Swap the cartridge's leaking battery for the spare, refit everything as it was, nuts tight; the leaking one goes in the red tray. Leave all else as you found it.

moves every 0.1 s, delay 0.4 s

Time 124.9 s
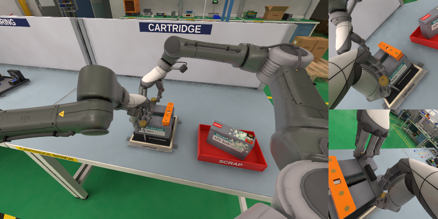C539 R489589372500600501407500463031t515528635i524579637m506571635r489572631e590538346 L483589336500600500453500412028t515469634i525427636m506423637r489429631e387554288 E476539

R480501518500498499500i499501500 L465500507501498500500i500499500
R482500497i498496499 L479500491500498500500t501494499
R496498474501498500500 L504499479500498500500t500498500
R513497461e523494491 L524498478500498500500
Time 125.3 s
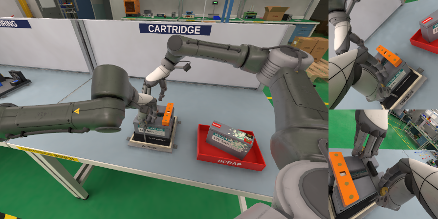C539 R491589379500600500408499460027t515531634i525570635m507577637r489573631e587540348 L485590341500600499455499411026t515472634i525430635m507429635r489428631e389553291 E476539

R526499466500498501500e529494488 L537499480500498500500i500503499
R528498480500498501500t501508499 L537499484i500507499
R516500504499497499500i501489498 L520500500500499500500i500502500
R499500522499497499500t500501500i501492499 L500500517500498500500m500503499
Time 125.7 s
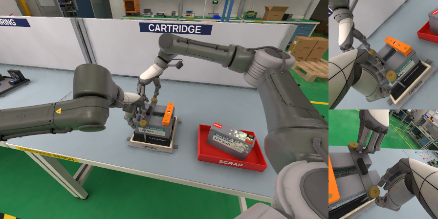C539 R486590379501600500410500457028t515527635i524571635m506571635r488571631e583541349 L477590340500600500458500409026t515470634i525426636m507429635r489429631e384553286 E476539

R484500534500498499500i501498500r501496499 L475500525m500501500
R481500535500498500500i501501500r501494498 L463500522500498500500
R487500523r500499499 L471499513m500499500
Ri499495499 L487499506t501494499
